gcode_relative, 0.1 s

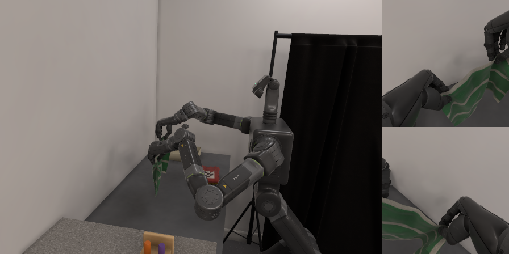R 541 -28 332, 28 4 -96, 95 15 28, 0, tips 15 27 123, 20 40 122, 6 41 122, -12 47 122, -28 49 110. L 507 136 286, 22 -40 -89, -97 -3 -23, 0, tips 15 -38 125, 21 -51 126, 4 -50 125, -13 -47 121, -28 -49 110. Base. Camera 178 1270 760, 15 -96 -26, -98 -17 6

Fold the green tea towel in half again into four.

T1 G91 G1 X-0.9 Y3.6 Z-2.2 A-0.1 B0.4 C0.8 S0.0
T2 G91 G1 X1.7 Y6.3 Z3.2 A2.5 B-0.2 C-1.4 S0.0
